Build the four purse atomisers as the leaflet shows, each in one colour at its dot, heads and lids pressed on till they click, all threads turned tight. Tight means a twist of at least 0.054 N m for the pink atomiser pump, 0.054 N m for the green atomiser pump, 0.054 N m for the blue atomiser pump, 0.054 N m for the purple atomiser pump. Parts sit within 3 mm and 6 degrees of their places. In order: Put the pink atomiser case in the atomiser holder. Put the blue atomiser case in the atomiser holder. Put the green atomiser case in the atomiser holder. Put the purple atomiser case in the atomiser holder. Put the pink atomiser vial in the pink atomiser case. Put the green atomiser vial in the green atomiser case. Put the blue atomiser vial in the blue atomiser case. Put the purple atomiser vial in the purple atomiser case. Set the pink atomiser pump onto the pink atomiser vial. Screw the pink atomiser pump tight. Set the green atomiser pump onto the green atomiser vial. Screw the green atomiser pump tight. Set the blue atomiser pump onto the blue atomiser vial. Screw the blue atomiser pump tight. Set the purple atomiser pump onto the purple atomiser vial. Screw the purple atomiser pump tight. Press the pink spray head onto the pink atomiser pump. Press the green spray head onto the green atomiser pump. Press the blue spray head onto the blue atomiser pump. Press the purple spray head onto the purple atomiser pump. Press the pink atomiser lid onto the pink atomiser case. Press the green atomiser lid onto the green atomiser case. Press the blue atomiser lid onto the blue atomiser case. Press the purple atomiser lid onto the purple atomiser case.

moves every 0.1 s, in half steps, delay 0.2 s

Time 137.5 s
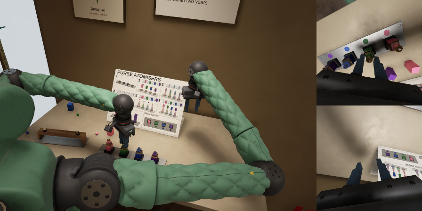C533 R550653479500600500401500484040e597643372 L470678440500600500418500557025e347616465

L497498496500398500500
L498496499500398500500
L498496499500400500500e505486498
L499496497500398500500
L499496497500398500500
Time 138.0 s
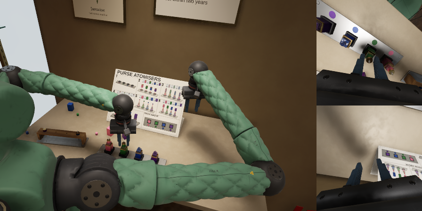C533 R550653479500600500401500484040e597643372 L470678440500600500404500473025e347612465

L499498497500396500500
L497498496500398500500
L497496496501398498500
L498496499501398498500
L498498499500398500500
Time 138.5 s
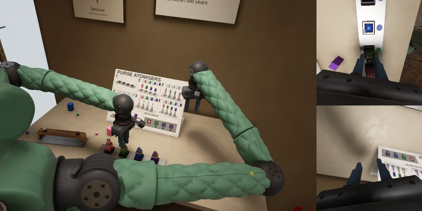C533 R550653479500600500401500484040e597643372 L470678440500600500468500405025e347607464

L499498497500398500500
L499496497500398500500
L499496497500398500500e512474495
L499498497500396500500
L497496496500400500500
